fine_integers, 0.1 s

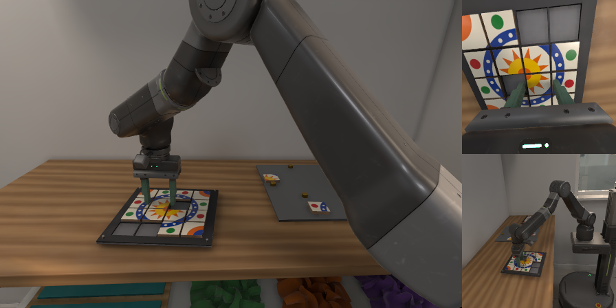R 537 418 34, 0 0 -100, 8 100 0, 57. Base. Camera -71 276 387, 94 -7 -34, -6 -100 3
53741,41808,3399,-1256,-31370,30,5693,0,0,0

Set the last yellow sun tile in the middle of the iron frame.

53823,41810,4181,-1256,-31378,13,5694,-3,4,0
